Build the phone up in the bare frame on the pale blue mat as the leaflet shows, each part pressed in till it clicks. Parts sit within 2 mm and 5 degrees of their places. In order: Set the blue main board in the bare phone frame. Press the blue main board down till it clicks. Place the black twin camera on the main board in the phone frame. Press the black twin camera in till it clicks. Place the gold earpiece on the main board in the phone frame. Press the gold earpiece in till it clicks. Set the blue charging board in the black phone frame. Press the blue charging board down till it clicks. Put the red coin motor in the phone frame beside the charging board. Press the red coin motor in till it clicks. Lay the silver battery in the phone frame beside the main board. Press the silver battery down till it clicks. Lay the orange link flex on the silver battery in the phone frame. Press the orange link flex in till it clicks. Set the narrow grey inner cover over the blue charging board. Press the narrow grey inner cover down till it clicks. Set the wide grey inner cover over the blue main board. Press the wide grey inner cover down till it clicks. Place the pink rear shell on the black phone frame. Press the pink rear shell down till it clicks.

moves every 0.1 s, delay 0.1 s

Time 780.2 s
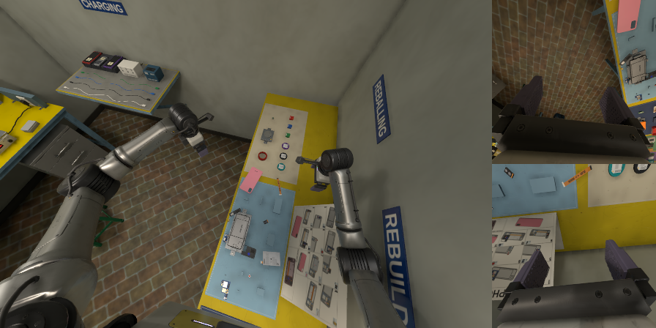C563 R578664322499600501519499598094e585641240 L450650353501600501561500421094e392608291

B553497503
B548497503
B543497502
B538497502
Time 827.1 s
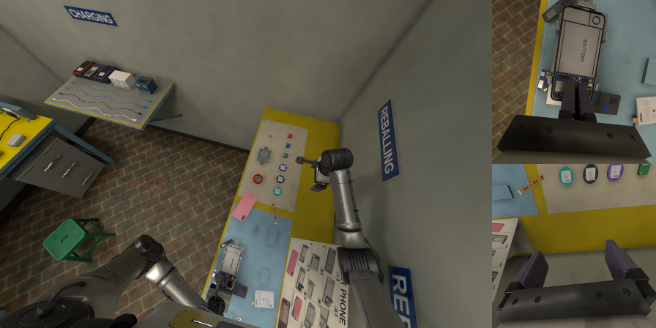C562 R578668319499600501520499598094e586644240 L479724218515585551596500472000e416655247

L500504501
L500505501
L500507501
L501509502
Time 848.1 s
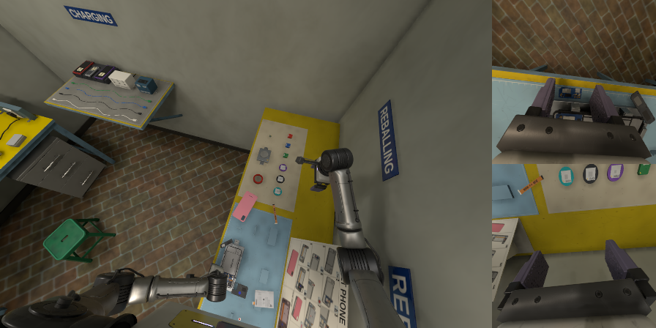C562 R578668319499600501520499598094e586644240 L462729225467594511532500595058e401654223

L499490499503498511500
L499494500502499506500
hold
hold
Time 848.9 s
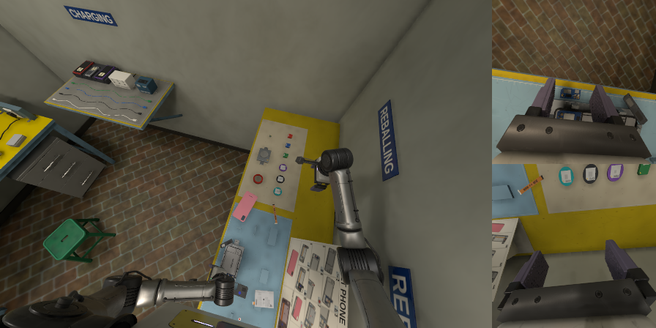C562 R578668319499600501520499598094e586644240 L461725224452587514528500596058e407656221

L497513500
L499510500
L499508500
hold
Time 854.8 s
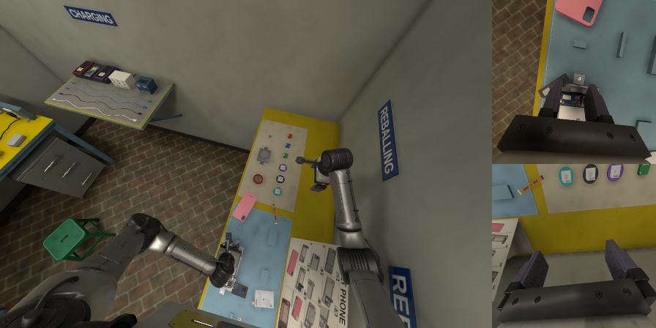C562 R578668319499600501520499598094e586644240 L487723254515586549596500471037e413648264

L499502501500500500462
L498503501
L497503500
L497503500
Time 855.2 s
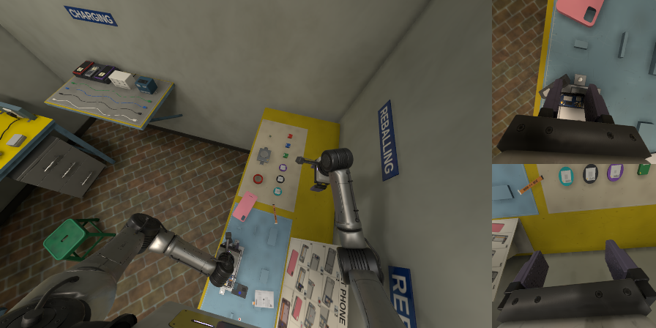C562 R578668319499600501520499598094e586644240 L486723254515586549596500471037e413648264

L498503500
L499503500
L500503500
L500504501
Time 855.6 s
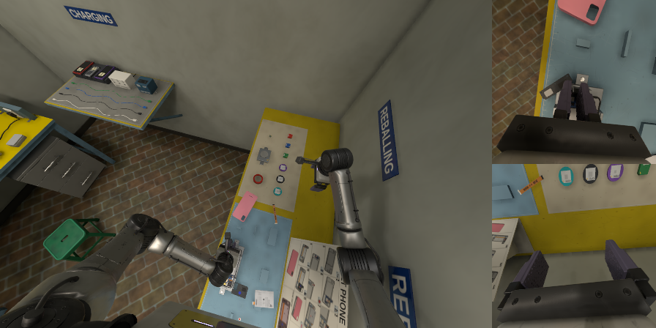C562 R578668319499600501520499598094e586644240 L485725254515586549596500471008e413648263

L500505501
L500508502
L500510502
L500512503
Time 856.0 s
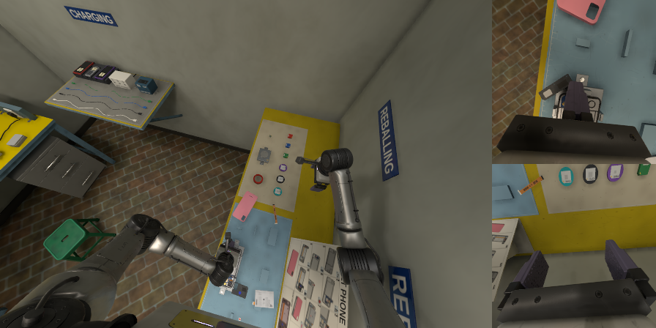C562 R578668319499600501520499598094e586644240 L486725254515586549596500471000e413648263

L500512503
L500511503
L500506501
L499501500
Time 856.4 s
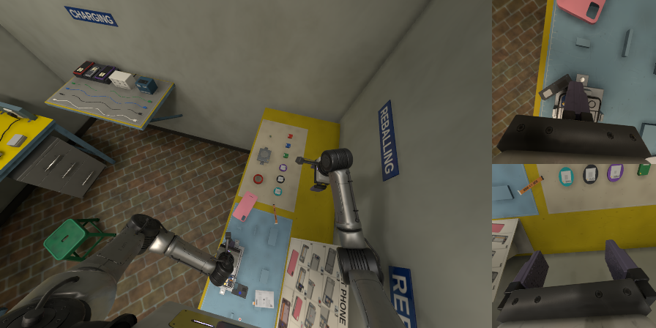C562 R578668319499600501520499598094e586644240 L486726254515586548596500471000e413648263

hold
L499501500
hold
hold
L499493497500501500519
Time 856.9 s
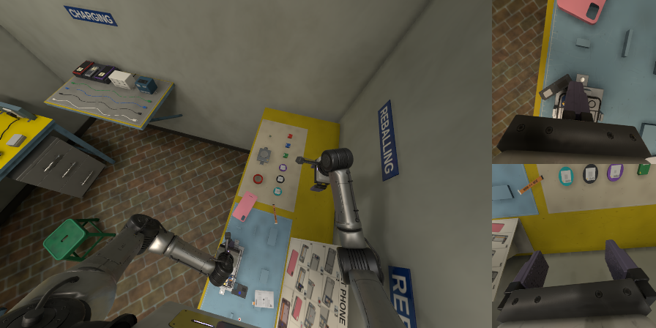C562 R578668319499600501520499598094e586644240 L486725254515586549596500471000e413648263

L499486491500502500500
L499482480501507500500e496498502
L499482469501513500500
L499484460501516500500
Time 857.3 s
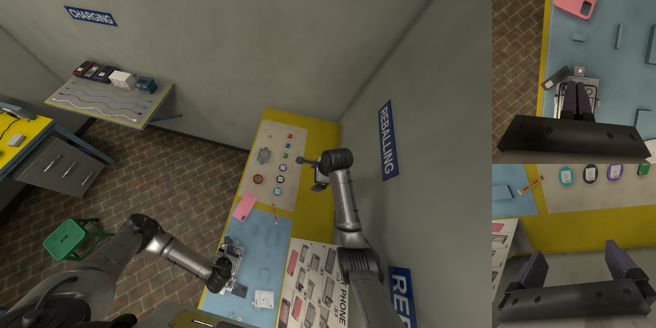C562 R578668319499600501520499598094e586644240 L485719248519586548593500464006e412648263

L499487453501517499500
L499490449501518499500
L499492448501518499500
L499494449501518499500e502508481
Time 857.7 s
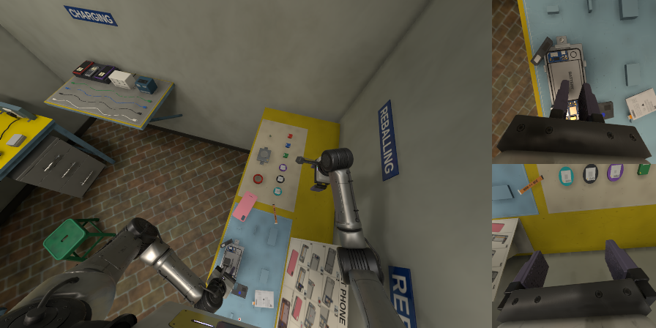C562 R578668319499600501520499598094e586644240 L484714229531585543581500441019e411649260

L499496448501518499500e497509474
L499498447501519499500e492509468
L498500447500519499500e489507465
L499501448500519499500e491505466
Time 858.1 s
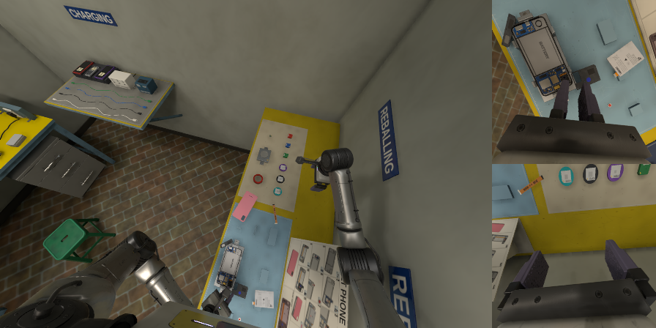C562 R578668319499600501520499598094e586644240 L484712207543584534562500422019e410653250

L500502449501520499500e493504467
L501504453501520499500e496504472
L501506460500519499500e497502477
L503508472500517499500e500502487
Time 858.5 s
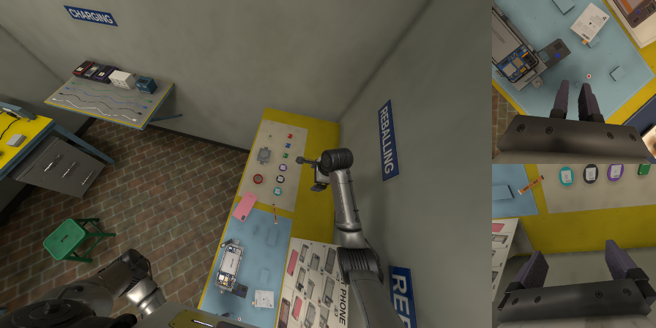C562 R578668318499600501520499598094e586644240 L484714186552583522538501407019e407655236

L504508483500513499500e501501494
L503505493500508499500e500501498
hold
hold
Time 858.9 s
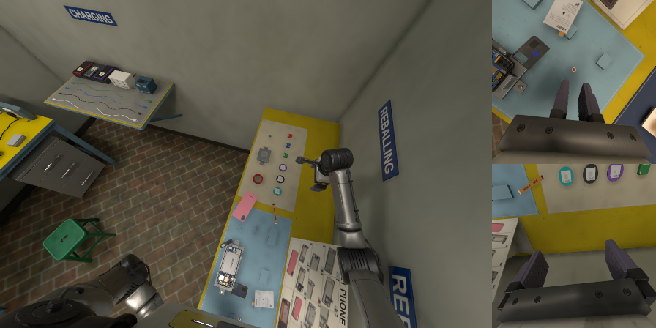C562 R578668319499600501520499598094e586644240 L485716180556582513522500402019e407655232

L500500500
L502501500
L508504502
L516509504
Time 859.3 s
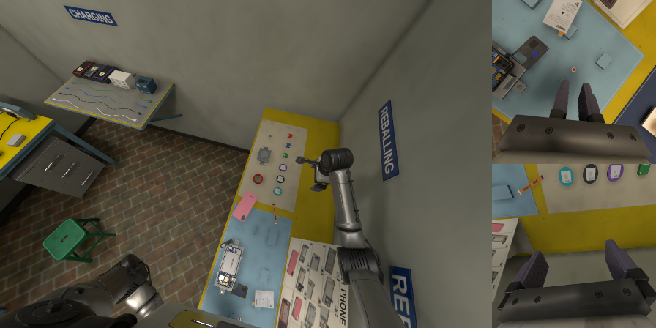C562 R578668319499600501520499598094e586644240 L485716180556582513522500402019e407655232

L523514506
L524518506
L521519505
L516519504
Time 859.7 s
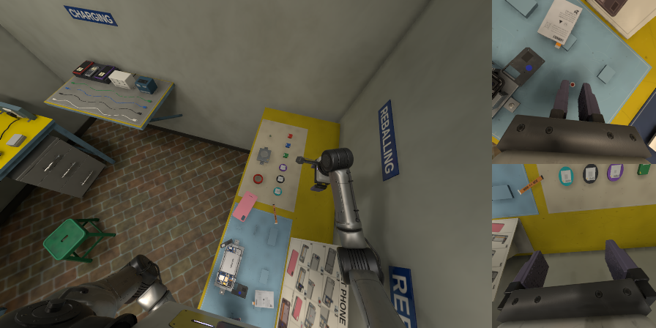C562 R578668319499600501520499598094e586644240 L495723182556582513522500403019e414658231

L511517503
L508515502
L504512501
L502509500
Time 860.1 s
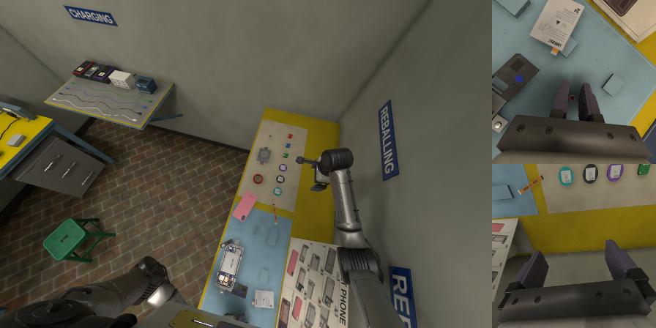C562 R578668319499600501520499598094e586644240 L499730183556582513522500403019e420659230

L500505500
hold
hold
L500501500500500500497
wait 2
L500501500500500500496
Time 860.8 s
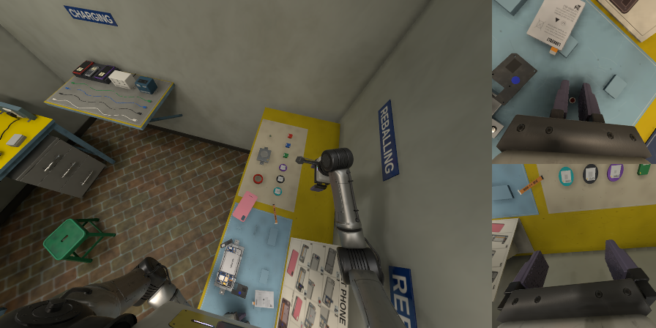C562 R578668319499600501520499598094e586644240 L499731183556582513522500403019e421659229

hold
L500501500500500500497
hold
L500501500500500500497
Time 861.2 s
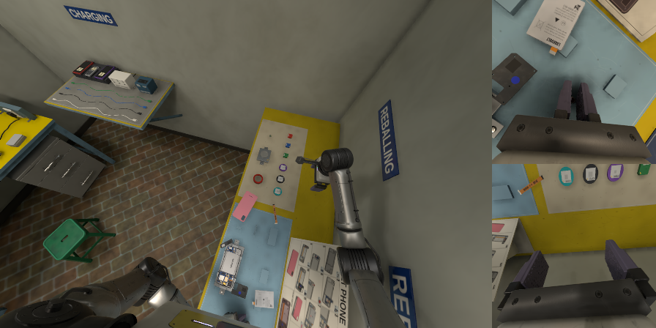C562 R578668319499600501520499598094e586644240 L499731183556582513522500403012e421659229

hold
L500501500500500500497
L500497501
L500489504
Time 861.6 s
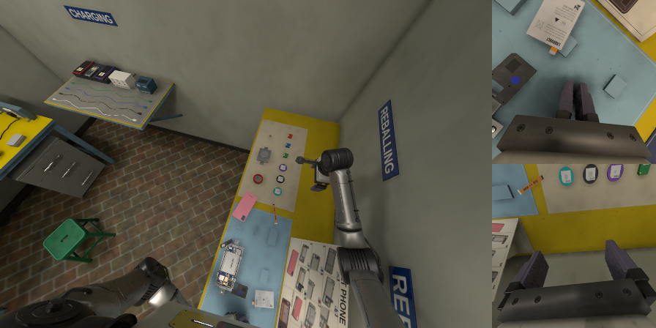C562 R578668319499600501520499598094e586644240 L499731183556582513522500403008e421659229

L500482511500496500500
L499479521500490500500
L499479530500482500500
L498480539500475500500e487496502
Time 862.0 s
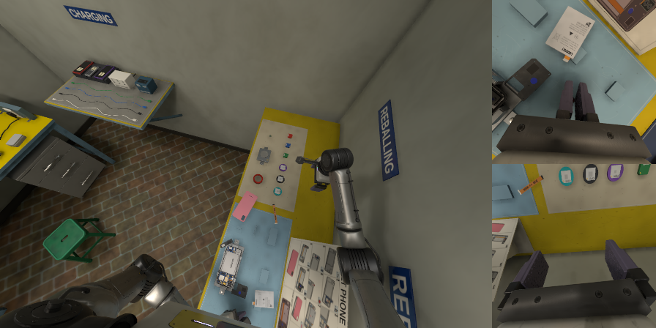C562 R578668319499600501520499598094e586644240 L499724189554582518532500405008e417658232

L498483542500471500500
L498487544500469500500
L497490544501469500500
L496492544501468500500
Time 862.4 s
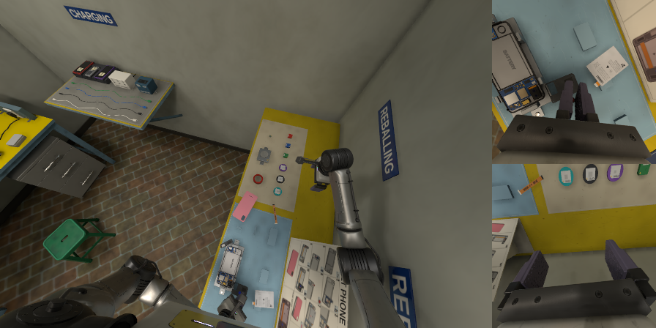C562 R578668319499600501520499598094e586644240 L498717207542582538568500426008e412657231

L496494543500468500500
L496496542500468500500
L496497541501467500500
L496499539501467501500
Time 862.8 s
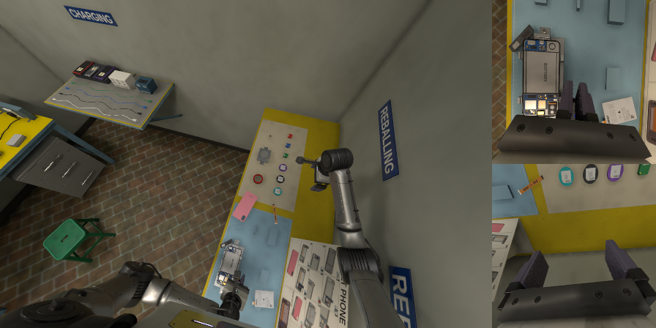C562 R578668319499600501520499598094e586644240 L497715225520582553594500465008e412657228

L495502534500468501500
L495505528500471500500e516504494
L496506520500476500500
L497507513501482500500
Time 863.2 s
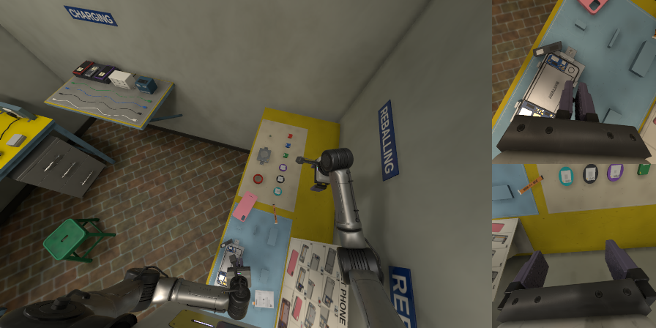C562 R578668319499600501520499598094e586644240 L495716239495582557600500509008e418659224

L498505506500488500500
hold
hold
hold
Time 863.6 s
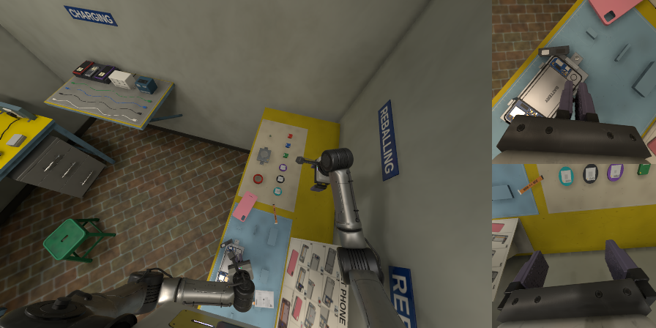C562 R578668319499600501520499598094e586644240 L494718241487582555597500523008e421660222

L498503508
L496506516
L495509520
L496510517501500500500
L497511513
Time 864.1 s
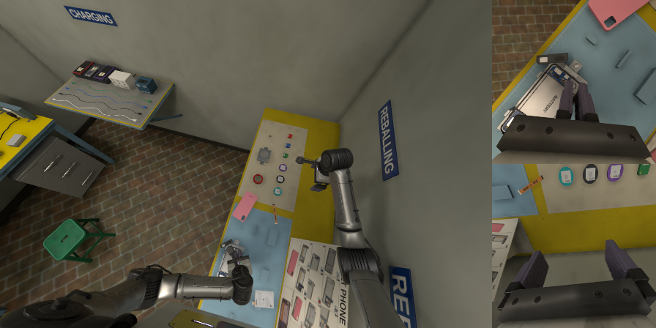C562 R578668319499600501520499598094e586644240 L493720246487582555597500523008e420660225

L498511509
L499509505
L500507502
hold
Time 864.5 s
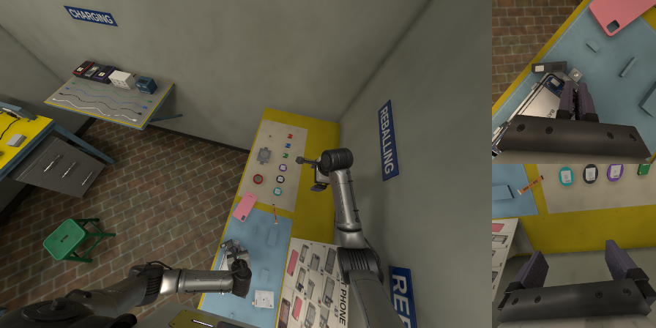C562 R578668319499600501520499598094e586644240 L492724250487582556597500523008e421660227

L500501500
hold
hold
L500500500500500500508
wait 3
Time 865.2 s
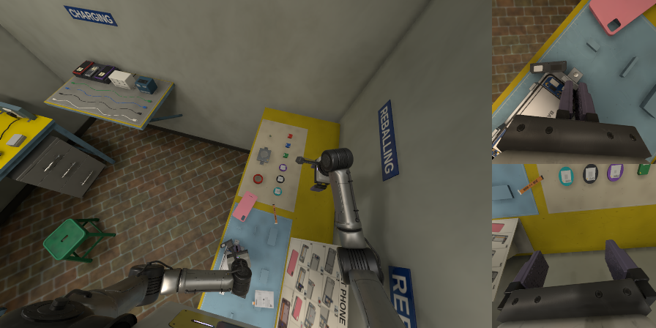C562 R578668319499600501520499598094e586644240 L492725251487582556597500523009e421660227

hold
hold
L500498500
L500493500
L500492500
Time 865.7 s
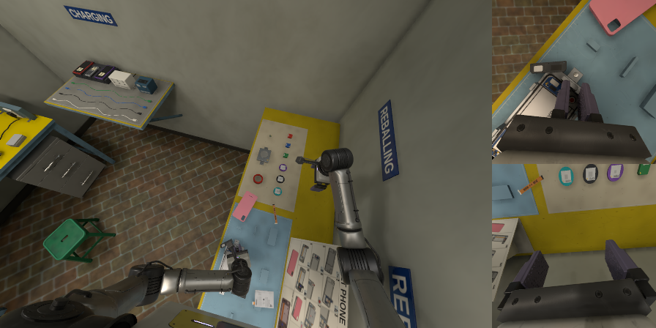C562 R578668319499600501520499598094e586644240 L492725251487582556597500523016e421660227

L500495500
hold
hold
L500501500500500500484
L500502499
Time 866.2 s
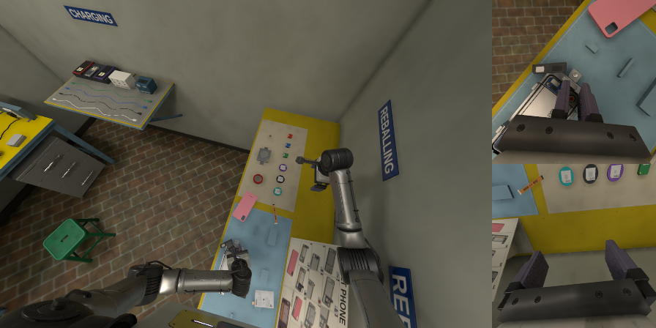C562 R578668319499600501520499598094e586644240 L492723251487582556597500523016e420659227

L501503499
hold
L500502500
L500502500
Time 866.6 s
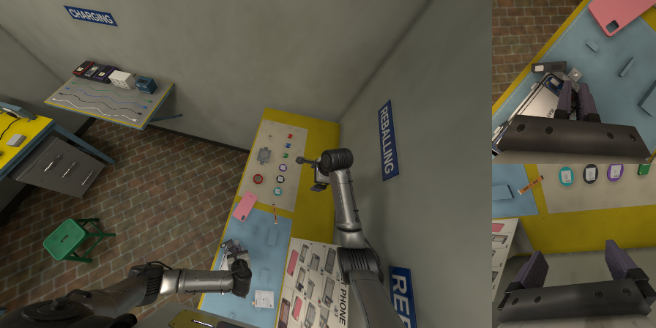C562 R578668319499600501520499598094e586644240 L492724250487582556597500523007e421660227

L500503500
L500505501
L499507502
L499508502
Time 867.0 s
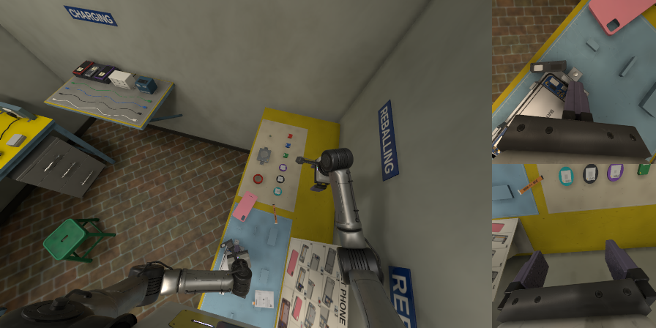C562 R578668319499600501520499598094e586644240 L492725250487582556597500523000e421660227

L499508502
hold
L499505501
L499501501
L499501500
